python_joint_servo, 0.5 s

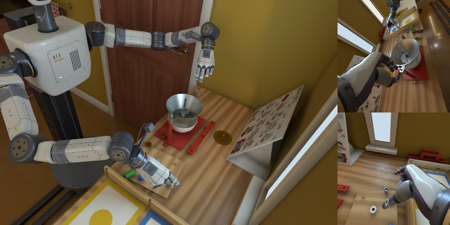R joints 66 25 -52 68 52 -60 53, 759 -117 968, 9 49 -87, 98 -17 0, 69, tips 15 -11 123, 15 102 125, 6 43 75, -10 40 66, -21 39 60. L joints 72 49 -37 65 96 -95 -52, 621 360 1071, 5 -7 -100, -41 91 -9, 17, tips 15 -31 125, 24 -62 125, 7 -63 125, -10 -40 66, -22 -39 60. Torso joints 667. Base. Camera 960 -500 1686, -36 63 -69, 83 55 8
right.servo_j([1.158, 0.438, -0.900, 1.193, 0.911, -1.047, 0.920])
right.gripper.move(0.069)
right.move_thumb(0.015, -0.011, 0.123)
right.move_index(0.015, 0.102, 0.125)
right.move_middle(0.006, 0.043, 0.075)
right.move_ring(-0.010, 0.040, 0.066)
right.move_little(-0.021, 0.039, 0.060)
left.servo_j([1.263, 0.854, -0.650, 1.142, 1.677, -1.652, -0.910])
left.gripper.move(0.017)
left.move_thumb(0.015, -0.031, 0.125)
left.move_index(0.024, -0.062, 0.125)
left.move_middle(0.007, -0.063, 0.125)
left.move_ring(-0.010, -0.040, 0.066)
left.move_little(-0.022, -0.039, 0.060)
torso.move(0.667)
base.move(0.000, 0.000, 0.000)

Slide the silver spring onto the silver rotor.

right.servo_j([1.112, 0.434, -0.879, 1.162, 0.933, -0.973, 0.892])
right.gripper.move(0.031)
right.move_thumb(0.015, 0.015, 0.124)
right.move_index(0.015, 0.075, 0.125)
right.move_middle(0.006, 0.044, 0.075)
left.move_little(-0.022, -0.040, 0.059)
